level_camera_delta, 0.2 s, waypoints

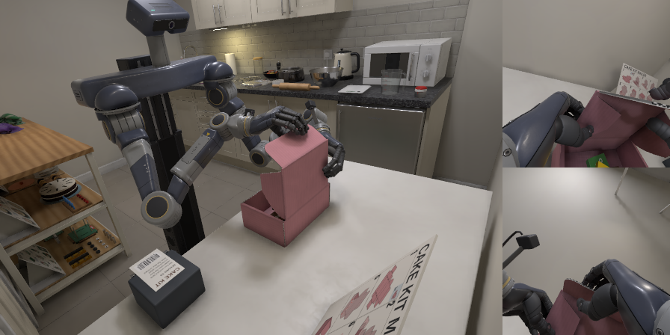R 108 282 747, 80 54 -26, 45 -83 -32, 21, tips 15 29 124, 21 65 125, 4 65 125, -12 66 122, -28 68 109. L 166 395 737, -52 47 -71, -80 2 60, 4, tips 15 -40 123, 20 -59 125, 4 -59 125, -13 -60 122, -27 -62 109. Base. Camera 546, -5 45 89, 99 11 0

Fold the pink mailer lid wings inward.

R500501501500496501500t500500500i500500500m500500500r500500500l500500499 L500501503500497500496t500497499i500503499m500502500r500502499l500501500 B500500500
